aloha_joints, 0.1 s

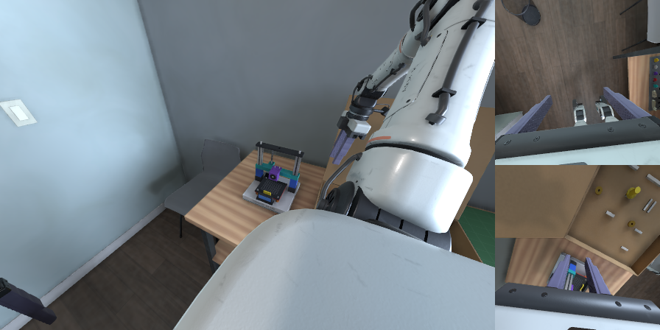R joints 11 138 -86 80 -7 58 76, 89 -726 248, 13 0 -99, -35 94 -4, 37. L joints 85 25 -79 92 -94 99 -115, 479 95 192, 0 0 -100, 0 -100 0, 128. Torso joints 404. Base. Head -60 34. Camera 114 -76 591, 41 -72 -57, -87 -50 0
[1.481, 0.444, -1.381, 1.599, -1.647, 1.723, -2.000, 1.00, 0.192, 2.406, -1.506, 1.400, -0.125, 1.017, 1.329, 0.29, 0.404, 0.000, 0.000, 0.000, -1.051, 0.601]

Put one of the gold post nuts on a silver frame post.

[1.482, 0.444, -1.381, 1.600, -1.647, 1.723, -1.999, 1.00, 0.286, 2.371, -1.632, 1.383, -0.175, 0.984, 1.179, 0.29, 0.404, 0.000, 0.000, 0.000, -1.049, 0.601]
